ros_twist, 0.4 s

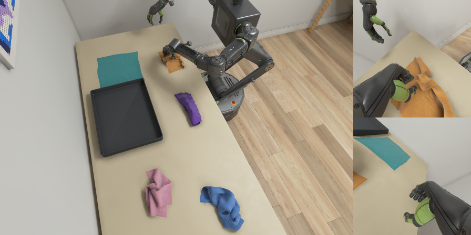R 473 -261 894, 3 1 -100, 100 -1 3, 43, tips 15 17 124, 21 76 125, 4 76 125, -12 76 122, -28 78 109. L 448 10 795, 0 -3 -100, -1 100 -3, 2, tips 16 -42 122, 21 -59 125, 4 -59 124, -12 -57 122, -28 -58 109. Base. Camera 789 1081 1835, -17 -49 -85, -94 33 0

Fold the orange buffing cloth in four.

right_twist: {linear: {x: 0.000, y: 0.000, z: 0.000}, angular: {x: 0.00, y: 0.00, z: 0.00}}
right_gripper: {position: 0.044}
right_thumb: {thumb_x: 0.000, thumb_y: 0.000, thumb_z: 0.000}
right_index: {index_x: 0.000, index_y: 0.000, index_z: 0.000}
right_middle: {middle_x: 0.000, middle_y: 0.000, middle_z: 0.000}
right_ring: {ring_x: 0.000, ring_y: 0.000, ring_z: 0.000}
right_little: {little_x: 0.000, little_y: 0.000, little_z: 0.000}
left_twist: {linear: {x: 0.001, y: 0.001, z: 0.036}, angular: {x: 0.00, y: 0.00, z: 0.00}}
left_gripper: {position: 0.000}
left_thumb: {thumb_x: 0.000, thumb_y: 0.000, thumb_z: 0.000}
left_index: {index_x: 0.000, index_y: 0.000, index_z: 0.000}
left_middle: {middle_x: 0.000, middle_y: 0.000, middle_z: 0.000}
left_ring: {ring_x: 0.000, ring_y: 0.000, ring_z: 0.000}
left_little: {little_x: 0.000, little_y: 0.000, little_z: 0.000}
cmd_vel: {linear: {x: 0.000, y: 0.000}, angular: {z: 0.000}}
